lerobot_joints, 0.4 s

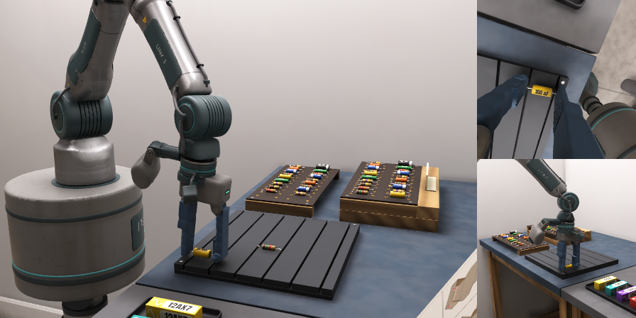R joints 52 34 105 -5 47 -116, 329 -416 22, -12 5 -99, -91 39 13, 50. Torso joints 161. Camera 392 -1283 394, 3 97 -23, 100 -3 -1
{"j1.pos": 52.5, "j2.pos": 34.5, "j3.pos": 105.1, "j4.pos": -5.2, "j5.pos": 46.8, "j6.pos": -115.5, "grip.pos": 55, "t1.pos": 160.9}

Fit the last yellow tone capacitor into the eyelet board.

{"j1.pos": 50.9, "j2.pos": 31.0, "j3.pos": 104.7, "j4.pos": -2.7, "j5.pos": 51.5, "j6.pos": -106.2, "grip.pos": 48, "t1.pos": 161.0}
